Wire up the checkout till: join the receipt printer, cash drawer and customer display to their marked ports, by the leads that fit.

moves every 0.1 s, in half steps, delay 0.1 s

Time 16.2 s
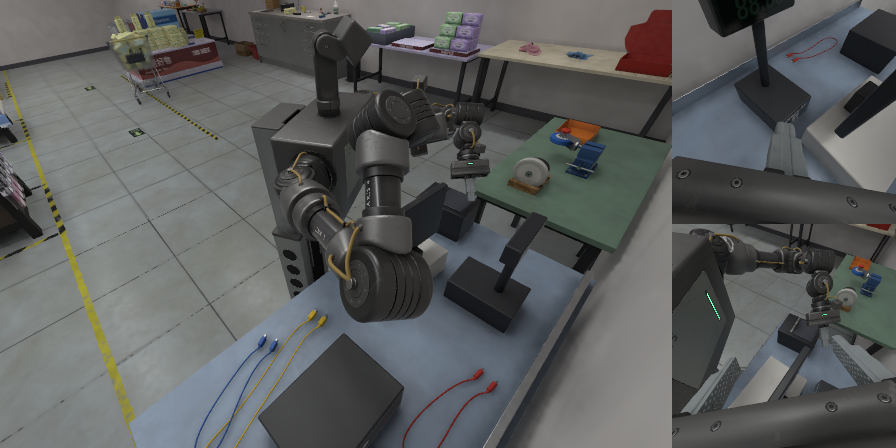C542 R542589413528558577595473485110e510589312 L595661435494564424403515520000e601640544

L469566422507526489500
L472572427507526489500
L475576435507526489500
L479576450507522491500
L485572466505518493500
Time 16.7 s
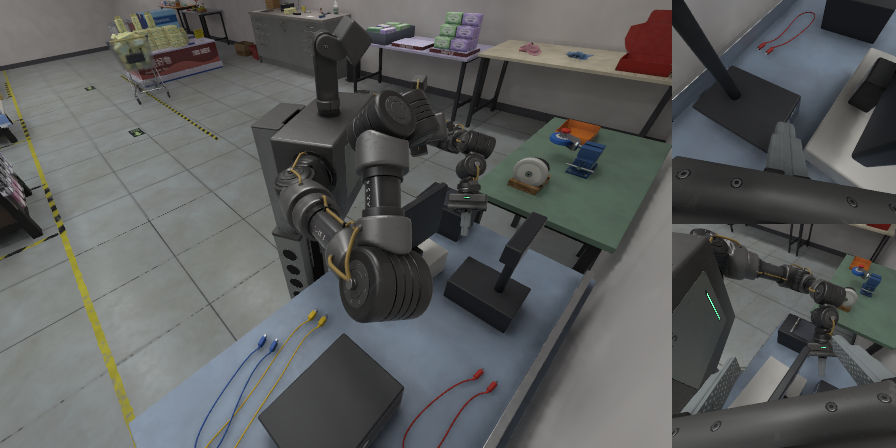C542 R542589413528558577595473485110e510589312 L588680417483570431412522543000e601649523

L492558483503514495500
L495546493501510496500
L500524498
L500508500
L500500502
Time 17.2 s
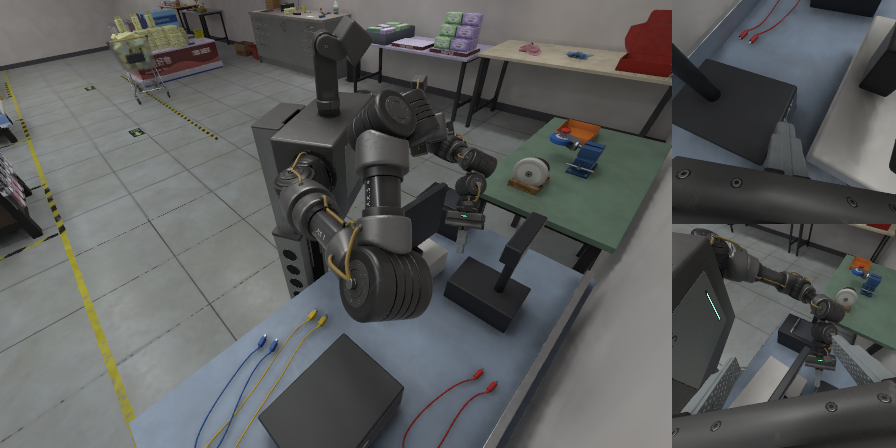C542 R542589413528558577595473485110e510589312 L587690415480571433417523550000e599653520

hold
hold
hold
L498504500
L498510500
L498516502500498500500
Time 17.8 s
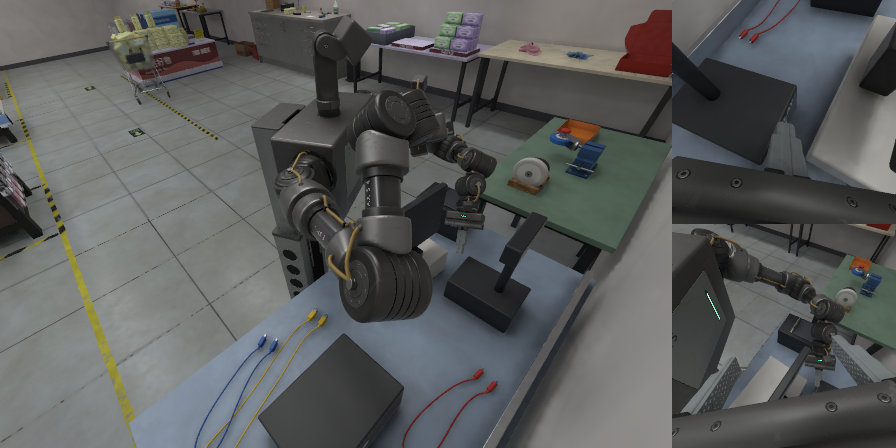C542 R542589413528558577595473485110e510590312 L586691415480572433416523550000e599654521

L498522502
L498530500
L500538500
L500542500
L502544500
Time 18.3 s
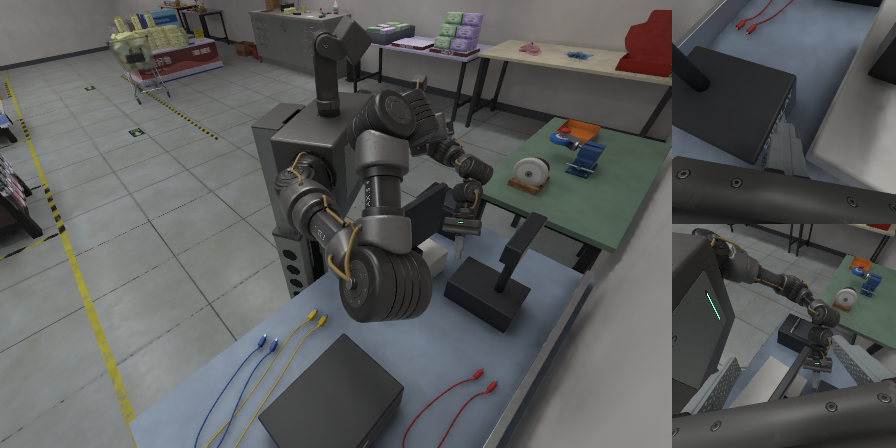C542 R542589413528558577595473485110e510590312 L586699415481572433416523549000e596659522

L500544500
L500540500
L498530500
L500520500
L504510497
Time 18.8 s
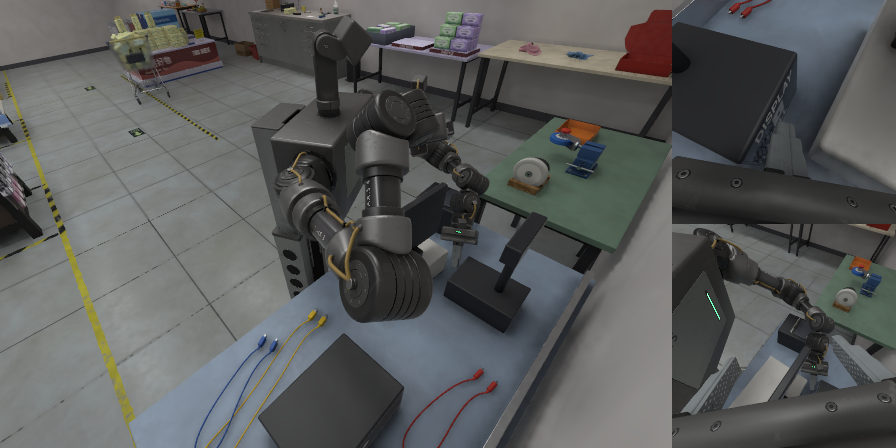C542 R542589413528558577595473485110e510590312 L586709415481572433416523549000e593663522

L507504493
L511500488
L514498486
L518498483
L523500479
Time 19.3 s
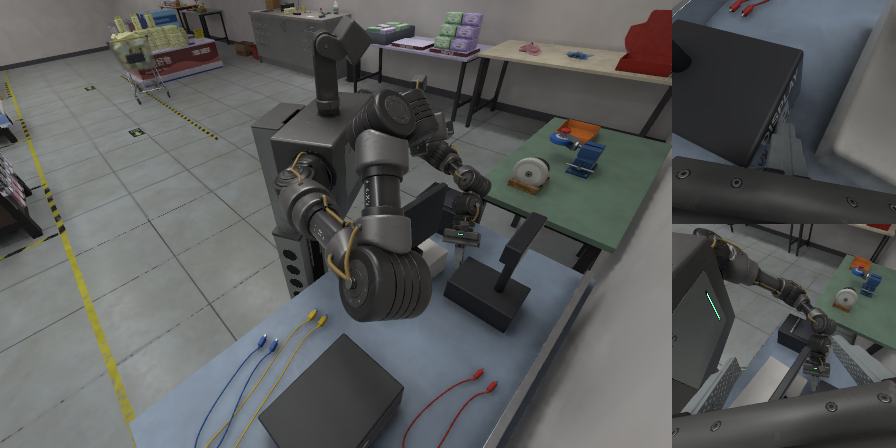C542 R541589414528558576595473485110e510590312 L588709413479572433417523550000e594662520

L529500474
L530500472
L526500472
L523500475
L519498477
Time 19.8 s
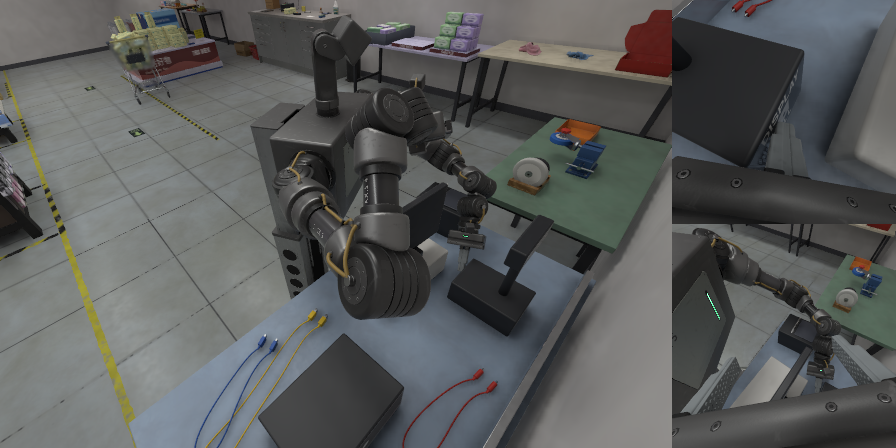C542 R541589414528558576595473485110e510590312 L591709411479572434417522551000e595661516

hold
L512498486
hold
hold
L500498498
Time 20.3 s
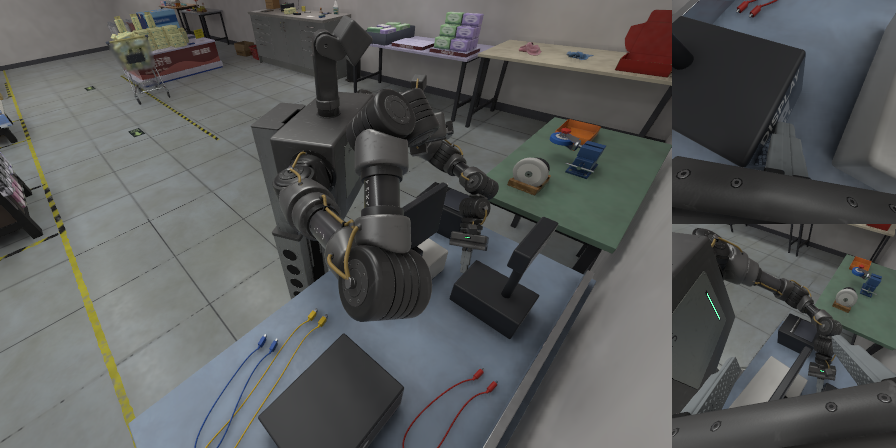C542 R542589414528558577595473485110e510590312 L592709410480572434416523550000e595660515

R502502498500500502460 L492494503
R501502496497504506460 L493472505500496498500
R501502494494510515460 L499448506500496498500
R505502489491514521500 L507424505499494496500
R509506479488518528460e493460509 L510418503501490496500
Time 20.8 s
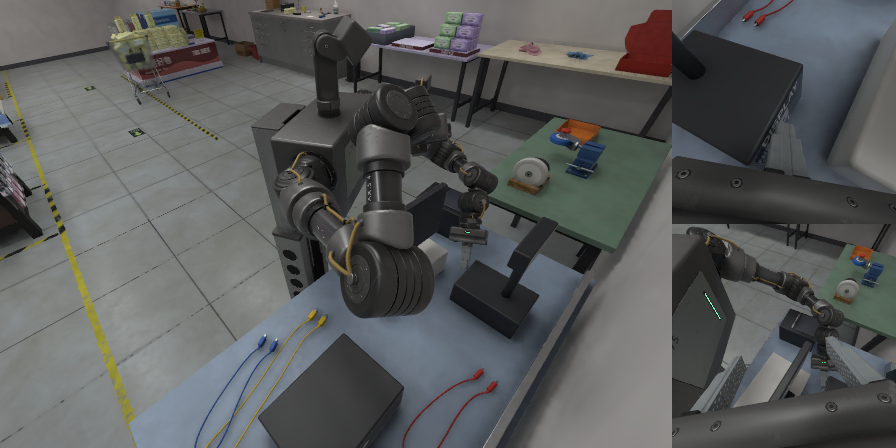C542 R542590412527563573596482480082e511586313 L592699410483572432415524547000e597657518

R517508465486520530460e477450505 L518422501501488496500
R522510455486520532467e468448502 L522432501501488496500
R527510446486520532500e466448505 L529446502501488494500
R530510441486518530500e469450506 L533460503501488494500
R532510441488518528500e473452510 L535474505501488494500
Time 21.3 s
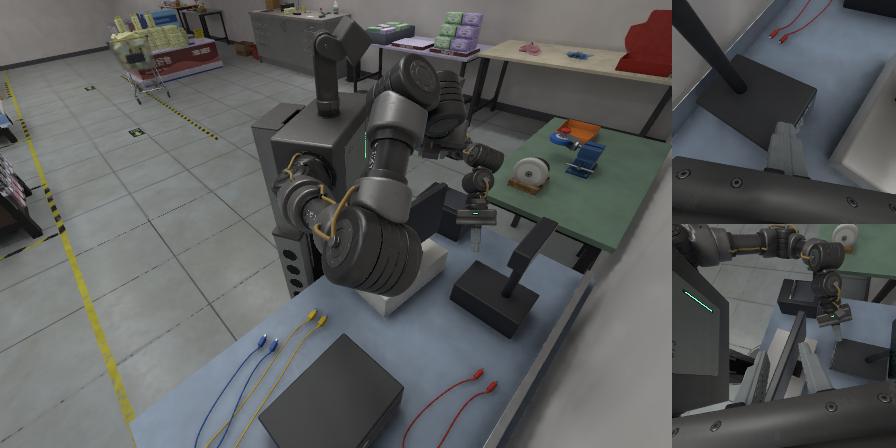C542 R549592398517579559592508463036e504573315 L599682411496573432411529537000e602648517

R534508441489516526500e476450514 L535482505501488494500
R532510443491514521500e480452517 L531492504501488496500
R530510443491514519500e485450522 L531496502501490496500
R528514444491514519500e489452526 L531498502501490496500
R530518441490512518500e494452529 L533500503501490494500
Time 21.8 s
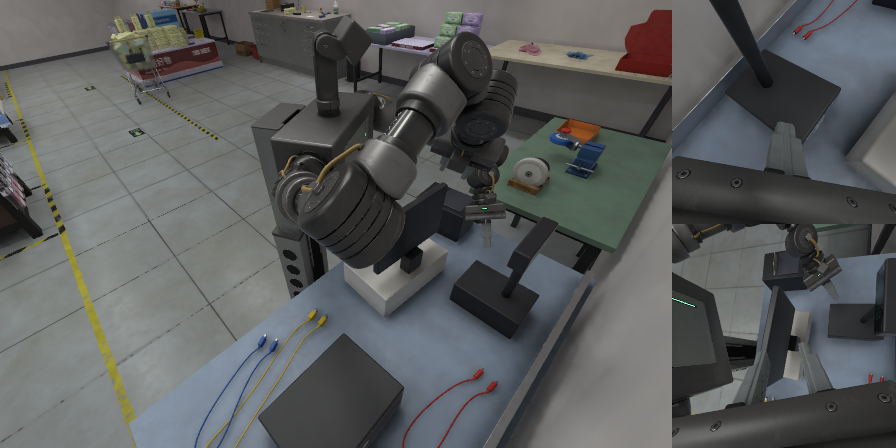C542 R557595385508585552585522451036e499561320 L607681412504574433410532529000e603645517

R534526439488512518500e500452532 L535500503501488494500
R535534434488512518500e507454535 L535500503501488494500
R536550428486512518500e513460539 L535500503499488494500
R537564420486512516500e519468538 L539502505499486492500
R534576423486512512500e526486525 L537500505499486492500
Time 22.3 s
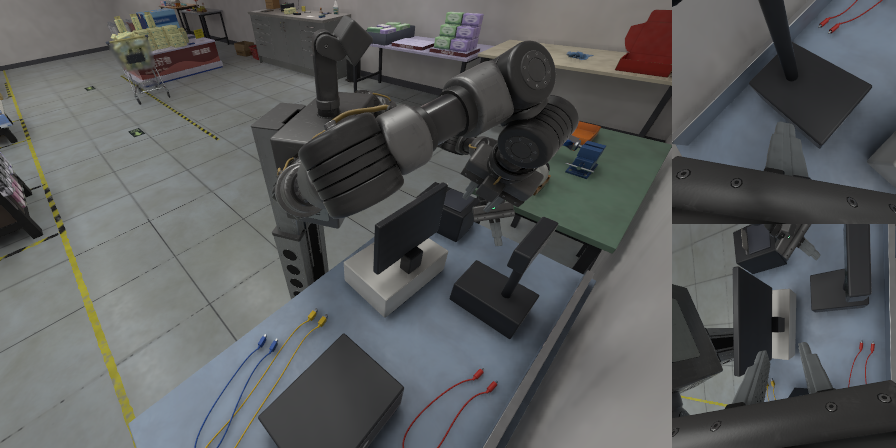C542 R567607364499591542574529439036e501550329 L617681413518573434409538518000e603644518

R532586427485510508500e534508509 L533498503499488492500
R527594434487506506500e537530493 L529500502499490492500
R524598438488506504500e534546481 L524500501499490492500
R521602445488504500500 L522500501499490494500
R519604449488502498500 L518500501497492494500
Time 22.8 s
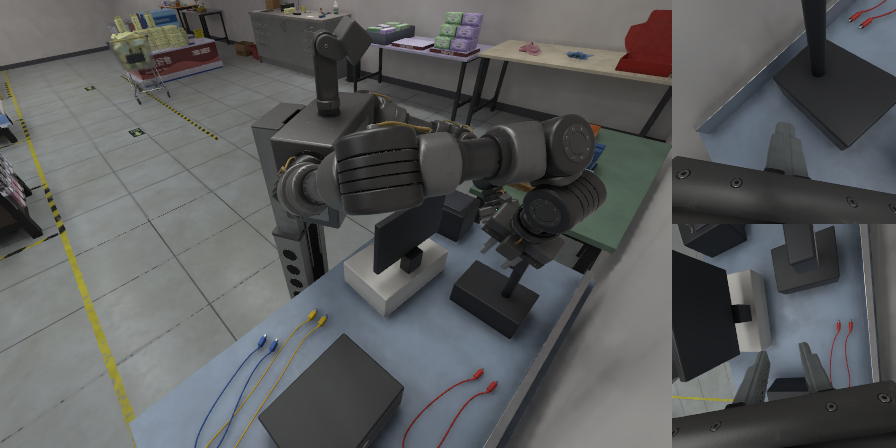C542 R573630349497594533569526433036e510558327 L624681414527572436410543510000e603645519

R518602455490502497500 L516498502497492494500
R517606459490502497500e522566473 L515498504497492494500
R513608462490502497500e520568473 L514498502499494494500
R513610464487502496500e519572475 L514500500499494494500
R512610470487502496500e519572479 L512500500497494496500
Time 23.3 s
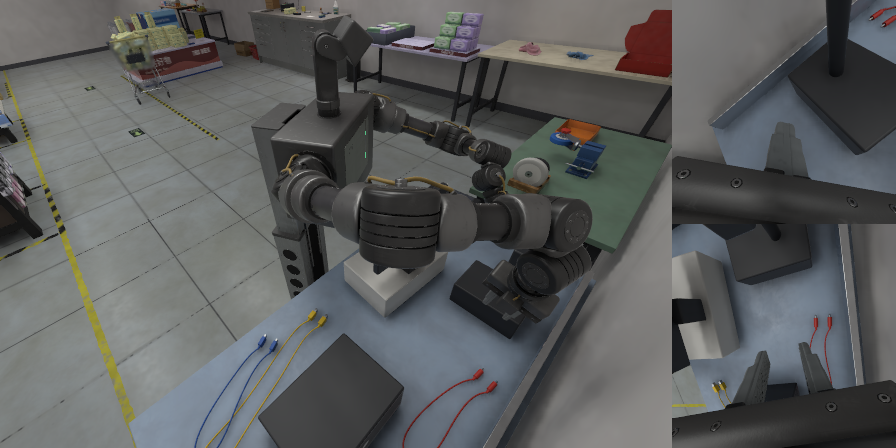C542 R577658339500597524569518430036e516574321 L628680414535569436412548503000e603646519

R511610474487502496500e520568485 L508500503497494496500
R509610479487502496500 L508498503499496496500
R507612481488502498500e519570491 L508500501499496496500
R506612485488504498500e519578493 L508500499497496496500
R506612487487504496500 L506500499497496496500
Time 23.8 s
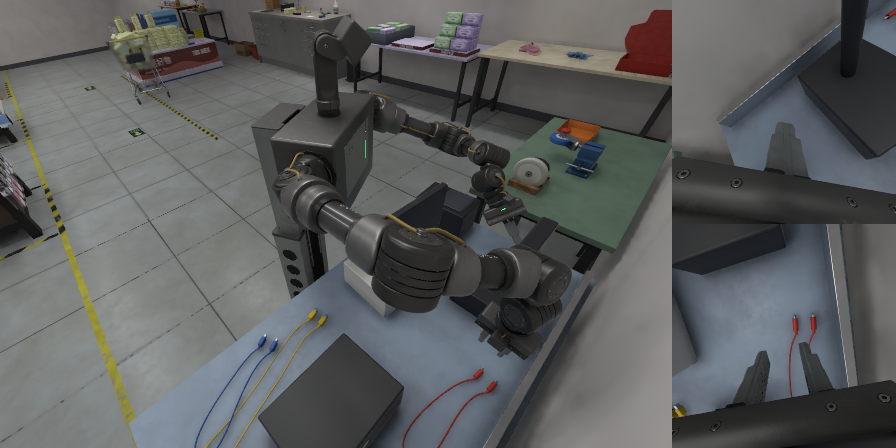C542 R580687333502599513567508427036e522593318 L630680414540567437414550499000e602647520

R505602491489502495500
R503590495490500497500 L502498500500498498500
R502570498492502497500 L502498500500498498500
R502554500494502497500 L502500498500498498500
R500530498
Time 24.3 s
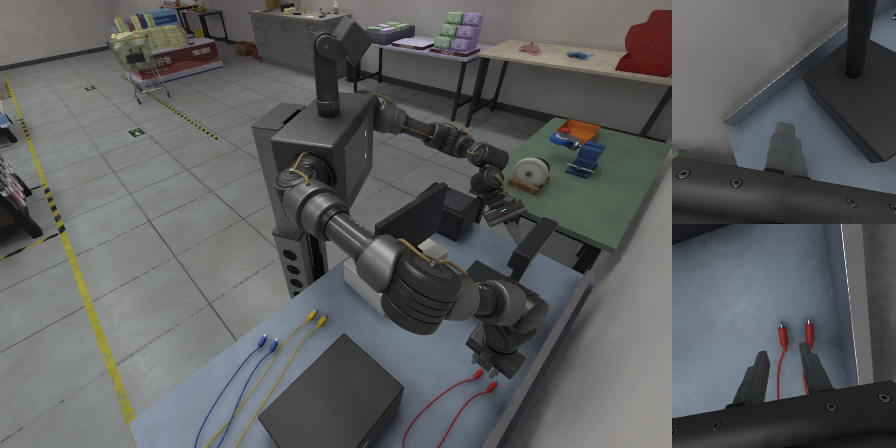C542 R581709331505600505566501425036e526607319 L631680414542566437415552497000e602647520

hold
R500498500
L500498502
hold
hold
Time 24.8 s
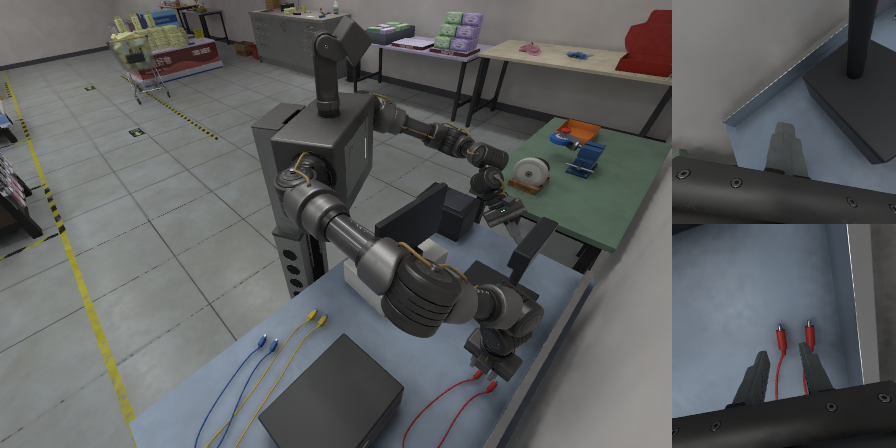C542 R581710331505600505566500425036e526607319 L631680414542565437415552497000e602647520

R503516506498508500494
R505532509498516500500
R505538509500514502500
R505534505
R502526502500502500500
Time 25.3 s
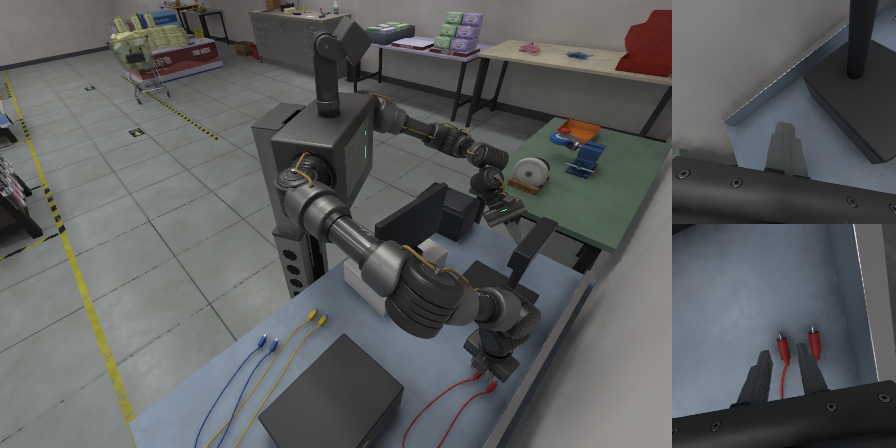C542 R582717333504600504560501420030e529613322 L631680414542565437415552497000e602647520

R500518500
R498510500
R498506500
hold
hold
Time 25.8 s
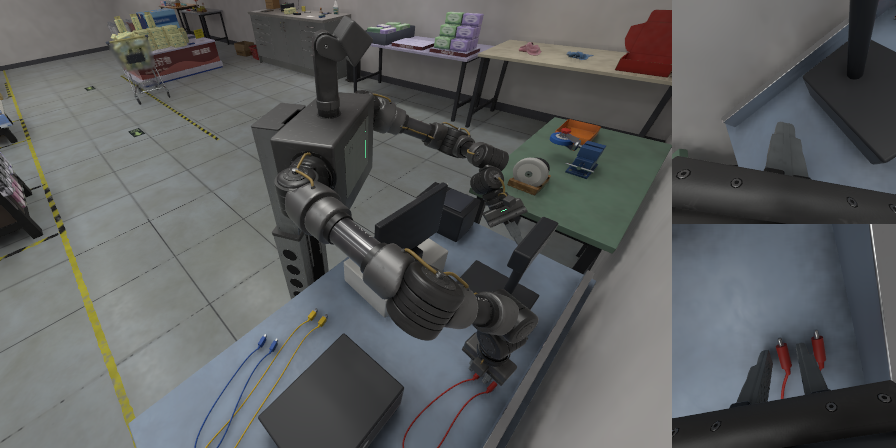C542 R582720333505600504559500420030e529615322 L631680414542565437415552497000e602647520

R500500500500500500470
hold
hold
hold
hold
hold
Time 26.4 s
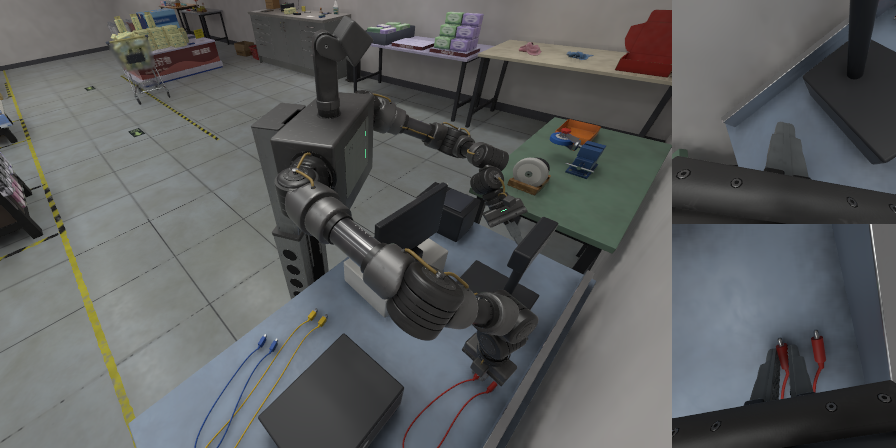C542 R582720333505600504559500420012e529615322 L631680414542565437415552497000e602647520

R500494502
R498472502500504500500 L498492500498502502500
R498444500500510502500 L498484498499504504500
R494418503501516504500 L496474499497508506500
R487404506501520508500 L492472497495510509500
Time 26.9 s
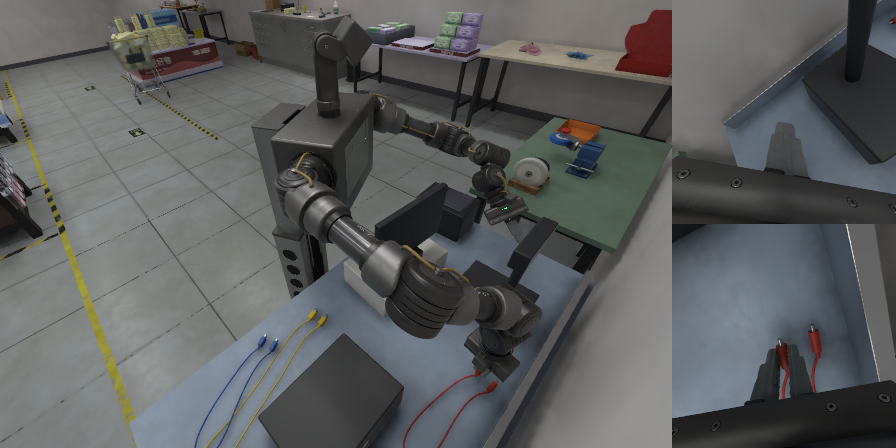C542 R581710333504600504554501416012e527608320 L631677413539566435413550499000e603646520

R477398511501524510500 L489468495494512513500
R466404519501528510500e479438491 L487466494492516515500
R451430525501532510500 L482470490490520518500
R438460533502534512500 L476478487491520519500
R427498539502534512500 L471486484489522522500
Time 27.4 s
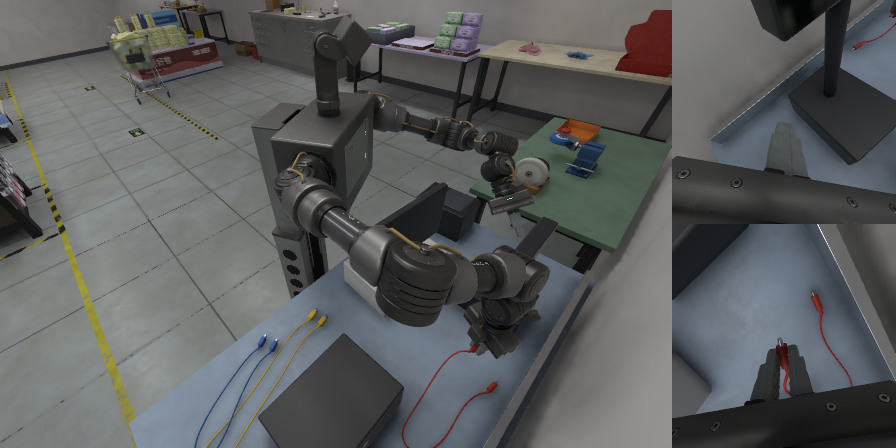C542 R571690339497600504530505405012e521596317 L627670412519565426408537509000e604642521

R421528543504532512500 L471492482489522522500
R424546551503532510500 L471498484491520519500
R437550557501530508500 L473502484493518519500
R453546567499530506500e513532504 L476504485493516519500
R470538573499528504500e526524513 L478506489494514517500
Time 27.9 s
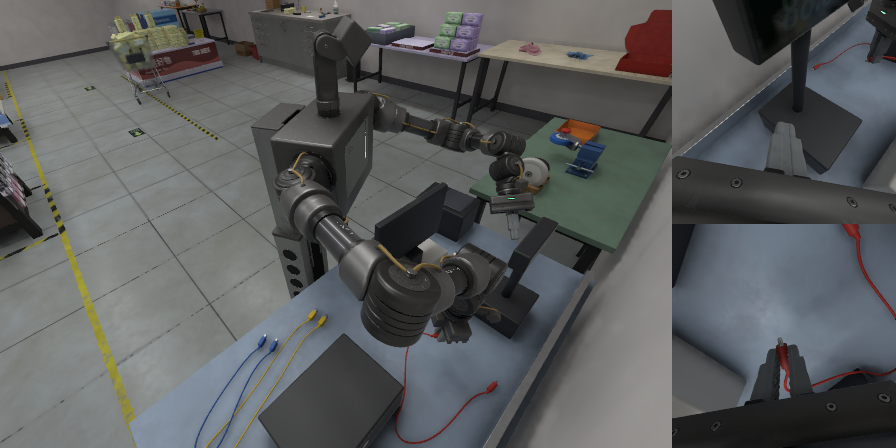C542 R553700352491599507502507400012e517604314 L619669407494560420405521523000e604643518

R489530578498528502500 L480508489496512515500
R503524582498528500500 L482510488498510512500
R518518586498526498500 L484510488500508512500
R529512591498526498500 L486512488502506512500
R542506595495526497500 L488512488503504510500
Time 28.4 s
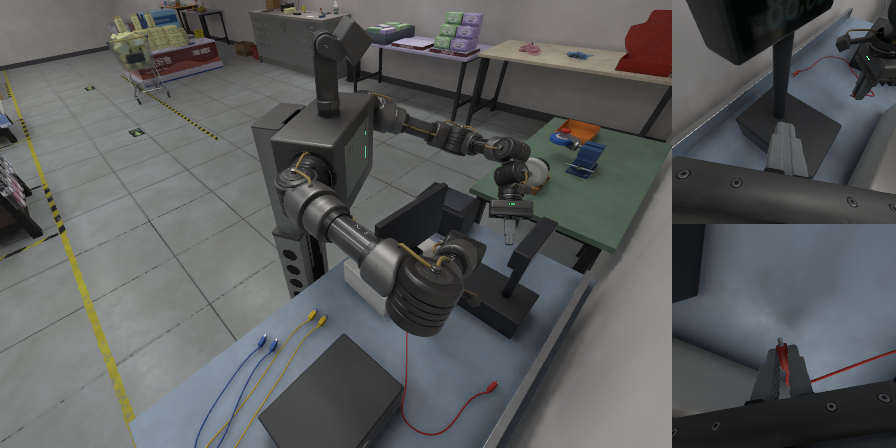C542 R555706374492599507478505403012e531610324 L615672404480557420405510531000e603644514

R550504596495524497500 L491514491503504510500
R556502595495524495500e574506583 L491516491503504510500
R555500591495526495500e571500587 L491522491505502507500
R559500589493528493500 L490528489505502507500
R560504584493530493500 L490536489505502507500
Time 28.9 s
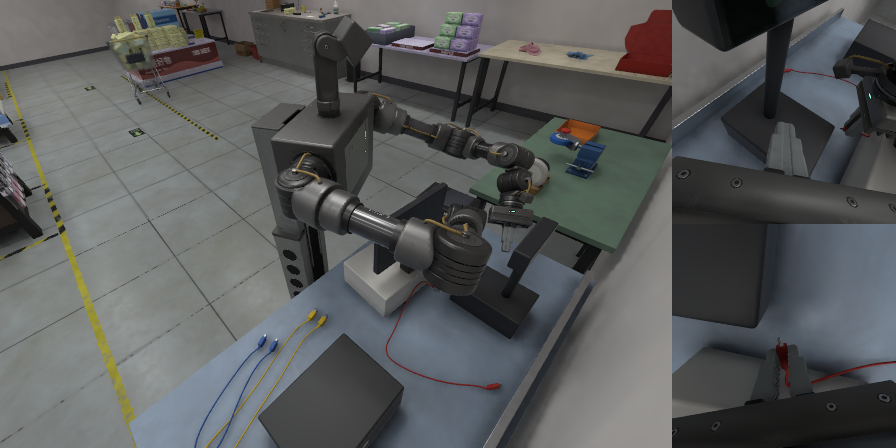C542 R571707401498600503453501412012e550612346 L612678401473558423406501534000e603644509

R557508573493532493500 L493548491503502508500
R550510558493532493500 L493558495503500506500
R542512539495530493500 L495562495503500504500
R533512522495526495500e516498542 L497558496
R521512505495522495500e510492527 L498552498500500502500
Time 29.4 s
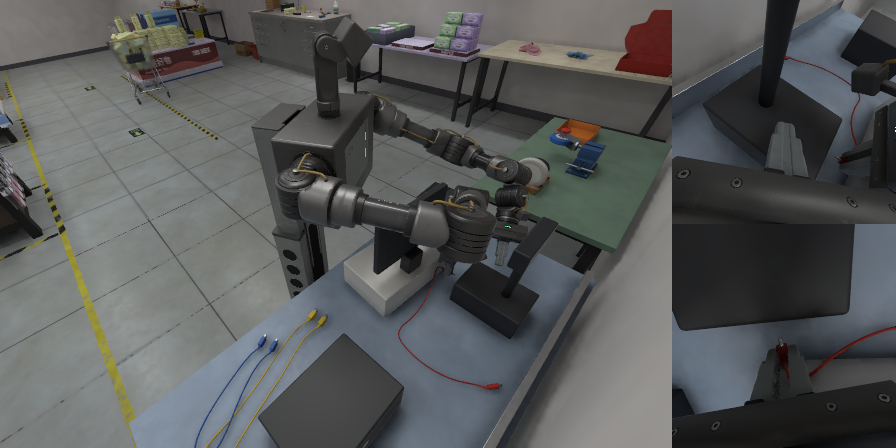C542 R581709412503600497433500426012e558614363 L611692399470559425406496534000e600649505

R514508496495516497500e506492517 L498540500
R506506497498508498500e503492510 L498524500
hold
hold
hold
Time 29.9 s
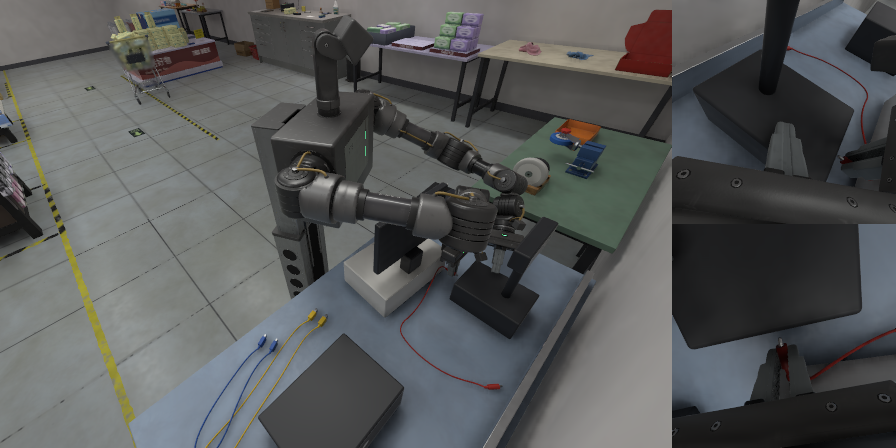C542 R583711411504600495428499431012e559613366 L611697399470558425406496534000e599651504

hold
L500500500
L500506500
L500510500
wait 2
L500506502502500500500
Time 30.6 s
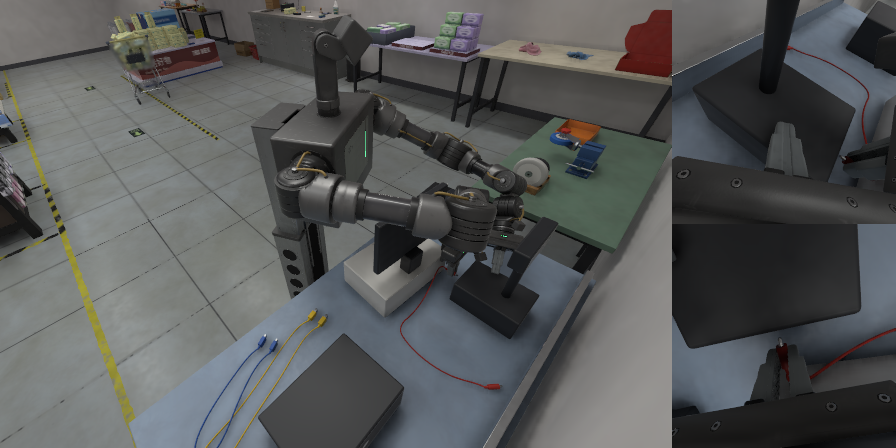C542 R583711411504600495428499431012e559613366 L611698399470558424406496534000e599651503

R504500497 L500508502
R507498495502502500500 L500512502
R509496493 L500516502
R509498491 L498520502
R509500491 L498524502
R509502491 L500528502
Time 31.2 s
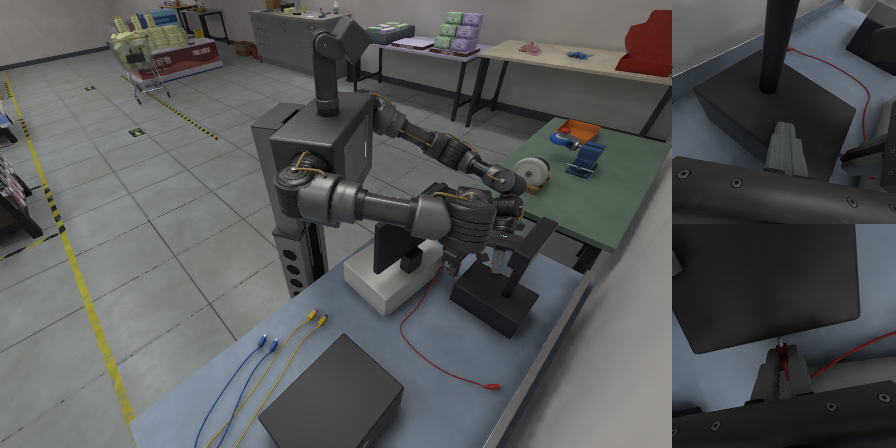C542 R585710410504600496427500431012e559612365 L611698399470557424406497534000e599651503

R511502490 L500530502
R511502490 L499532504
R511502490 L499534504
R511502490
R512502488
